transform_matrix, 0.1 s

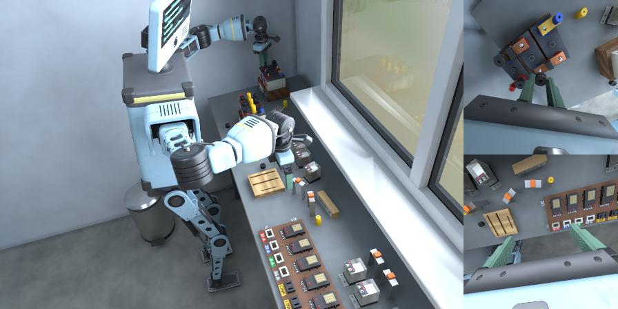R 333 -436 250, 0 1 -100, 0 -100 -1, 110. L 532 457 195, 0 -1 -100, -73 -69 1, 23. Base. Camera 96 -1275 1113, 7 76 -65, 96 -22 -15
right matrix: 1.000 0.000 0.001 0.333 0.000 -1.000 0.009 -0.436 0.001 -0.009 -1.000 0.250; gripper: 0.110
left matrix: 0.687 -0.726 -0.002 0.532 -0.726 -0.687 -0.005 0.457 0.002 0.005 -1.000 0.195; gripper: 0.023
base: 0.000 0.000 0.000

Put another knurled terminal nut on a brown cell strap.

right matrix: 1.000 0.000 0.001 0.333 0.000 -1.000 0.010 -0.436 0.001 -0.010 -1.000 0.250
left matrix: 0.699 -0.715 0.002 0.536 -0.715 -0.699 -0.002 0.458 0.002 0.000 -1.000 0.193; gripper: 0.000
